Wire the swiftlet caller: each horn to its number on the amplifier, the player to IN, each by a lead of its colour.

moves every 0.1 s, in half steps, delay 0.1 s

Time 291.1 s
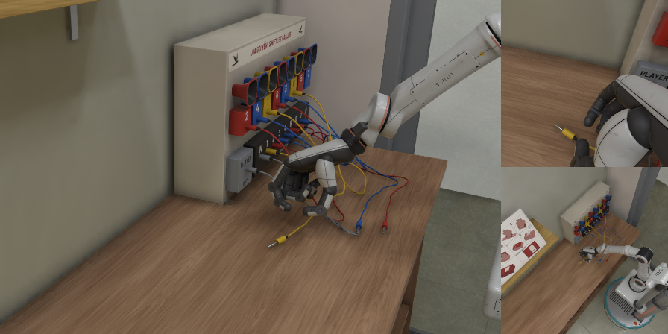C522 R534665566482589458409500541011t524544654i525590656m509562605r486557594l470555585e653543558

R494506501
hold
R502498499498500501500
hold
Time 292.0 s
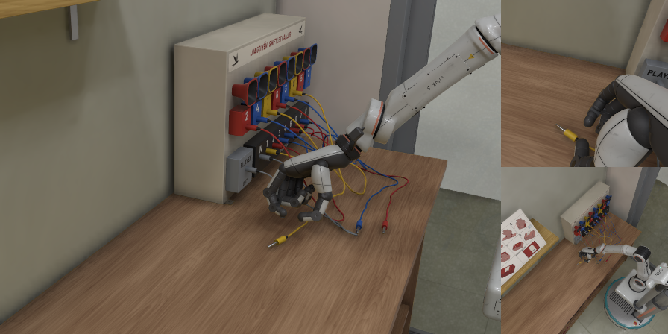C522 R532667565481588457409500540011t524544654i525590656m509562605r486557594l470555585e650544559

R478534482
R478540482
R489536490501500502500
R496530497
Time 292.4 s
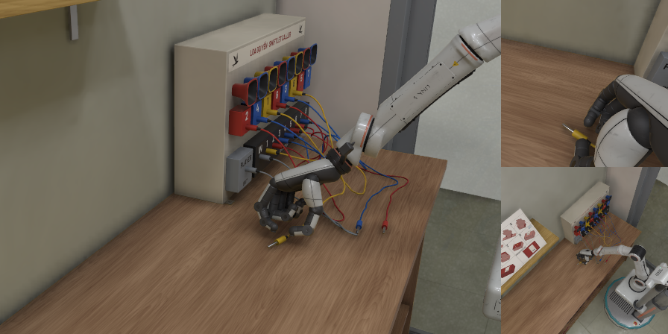C522 R528676562482589457408500540011t524544654i525590656m509562605r486557594l470555585e642547560

R502516499
hold
hold
hold
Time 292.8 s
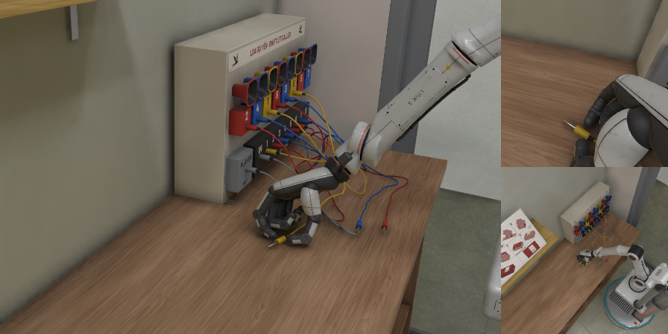C522 R528678562481588457408500540011t524544654i525590656m509562605r486557594l470555585e640548561

hold
Rt500504500i500495500
hold
Rt500504500i500495500
Ri500495500
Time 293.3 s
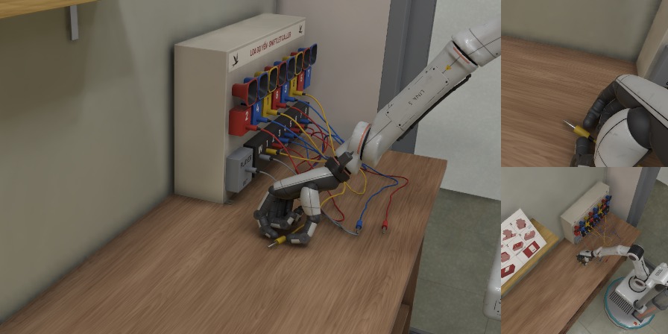C522 R528678562481588457408500540005t524548654i525586657m509562605r486557594l470555585e640548561

Rt500502500i500495500
Rt500502500i501495500
Rt500503501i501495500
Rt500499500i500499499
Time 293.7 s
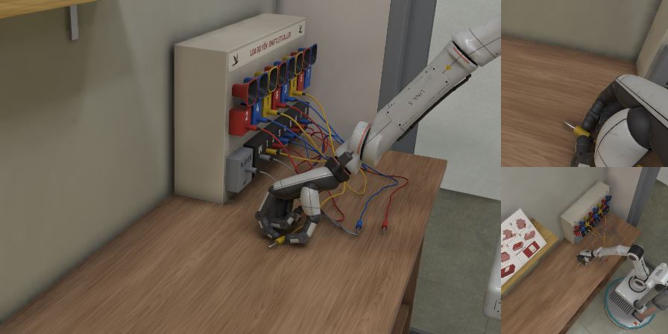C522 R528678562481588457408500540000t524550655i526581657m509562605r486557594l470555585e640548561

Rt500501499i500498498r500500499l500500499
Rt501504497i501496497m500500496r500500496l500500497
Rt501507497i501494497r500500496l501501496
Rm500500495r500500496l501501496
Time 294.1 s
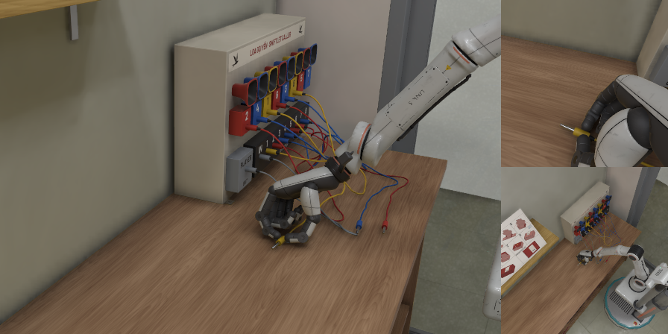C522 R528678562481588457408500540000t524551653i526579655m509562602r486557590l470556582e640548561

Rt501506498i501494498m500500495r500500496l501501496
R503494501t501504499i501496499r500501496l501501497
R504474498500502500500m500500496r500501496l501501497
R508450498500504500500i500496498m500500496r500501496l500501497
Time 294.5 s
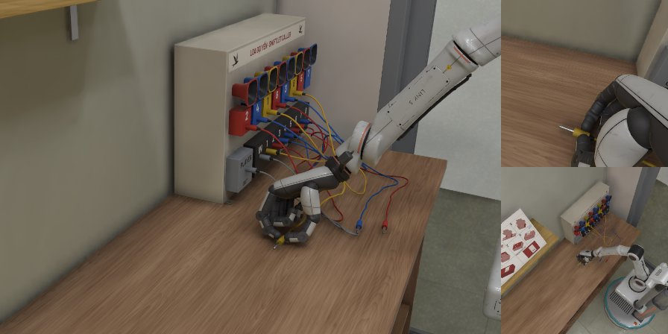C522 R528676562481588457409500541000t524551654i527579656m509562596r486558585l470557577e642547560

R521430508499508498500t501506498i501494498m500500496r500501496l500501497
R533420522499512498500t501508497i501493497m500500496r499501496l500501497
R540420543499514498500t501510496i501491496m500501497r499501497
R546430560499514498500t501511495i501490495m500501497r499502498l500501498
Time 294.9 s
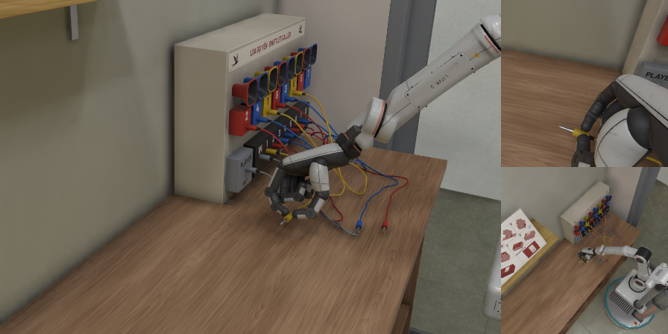C522 R533659566478588459413500549000t524551654i526579657m509562591r486559581l469558573e657542556

R550442572498516496500t502512495i502489494m500502498
R553448579498516496500t502512494i502488493m500501499r500502499
R553456583498516496500
R551462584498516496500
